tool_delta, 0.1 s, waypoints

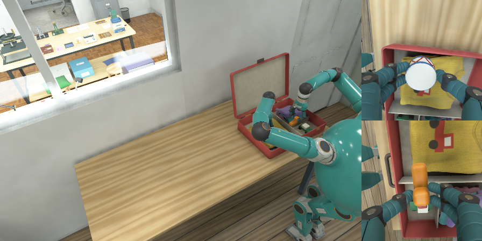R 658 1145 1218, -1 100 1, -49 -1 87, 21, tips 0 -20 145, 12 17 147, -12 19 146. L 424 1133 1141, -1 100 0, -52 0 86, 40, tips 0 29 145, 12 -27 146, -12 -29 147. Base. Camera 1334, -6 67 74, 100 9 0

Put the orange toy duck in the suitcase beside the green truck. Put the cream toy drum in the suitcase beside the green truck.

R501500500500500501485t500512496i500489496m500491497 L500500500501500499486t500487496i500511497m500511497 B500463501
